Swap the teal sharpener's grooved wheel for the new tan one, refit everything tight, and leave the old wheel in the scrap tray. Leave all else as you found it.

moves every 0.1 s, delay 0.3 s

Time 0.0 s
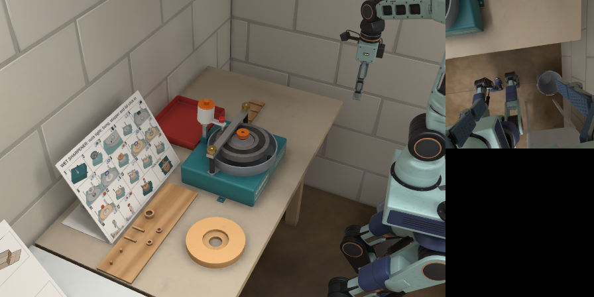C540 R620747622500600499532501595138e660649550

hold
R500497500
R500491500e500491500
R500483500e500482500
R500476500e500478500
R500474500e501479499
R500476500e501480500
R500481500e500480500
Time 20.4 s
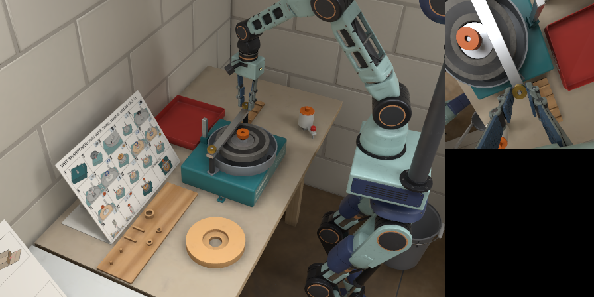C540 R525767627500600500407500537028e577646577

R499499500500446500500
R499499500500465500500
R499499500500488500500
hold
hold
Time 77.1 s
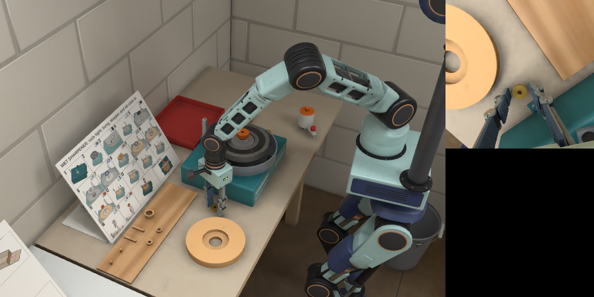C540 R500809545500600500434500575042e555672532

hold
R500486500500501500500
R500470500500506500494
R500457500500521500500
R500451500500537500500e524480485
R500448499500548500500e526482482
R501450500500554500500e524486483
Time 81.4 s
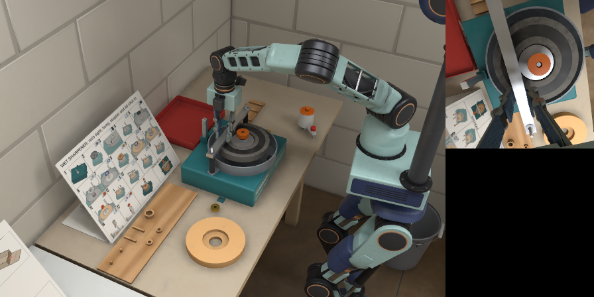C540 R506770588500600500590500456023e561666528

R500485500
R500484500
R500486500
R500489500
R500494500
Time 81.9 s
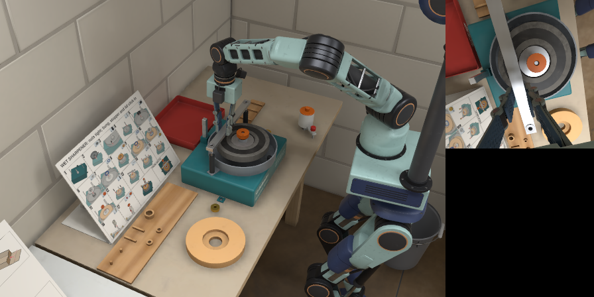C540 R506762588500600500590500456023e564663528

hold
hold
R501492501500499500500
R503485503500498500500
R506480508
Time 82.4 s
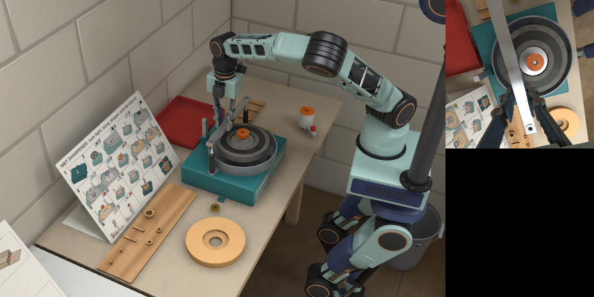C540 R506759588500600500590500456023e565662529

R510481513e505493503
R514485518501502500500
R517490523501504499500
R519494525500506499500
R519497526500506500500
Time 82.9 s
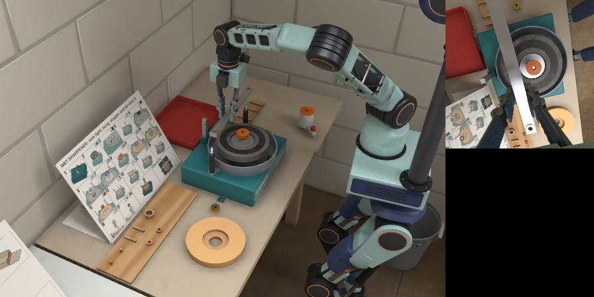C540 R510750593499600500590501456023e568658531

R519499526501506500500
R520500526501506499500
R519501525500506499500
R519501525500507500500e496501510
R519502525501507500500
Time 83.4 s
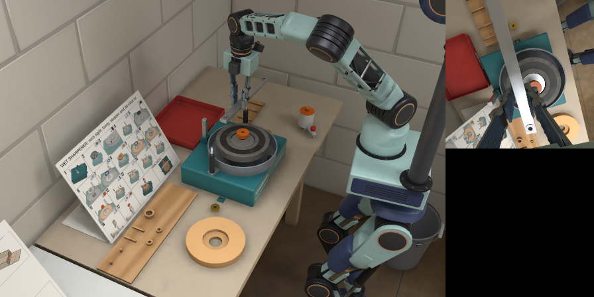C540 R521749607500600500585500447023e568655537

R519502525501506500500
R519502525501506499500
R519503526501507499500
R519505525501507500500
R519506524501507500500
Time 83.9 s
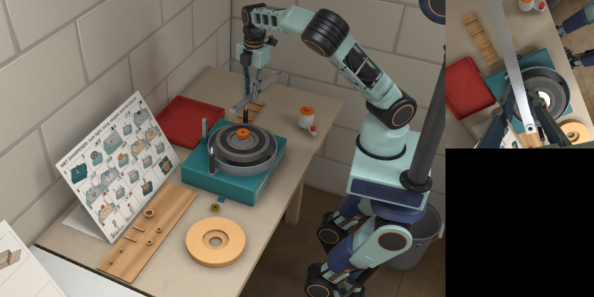C540 R531750620500600500578500437023e566655544

R519506525501507500500e492505516
R518507525500507499500e491506518
R518508524500506499500e492506519
R518509524501506500500e493506518
R518510523501507500500e493506519
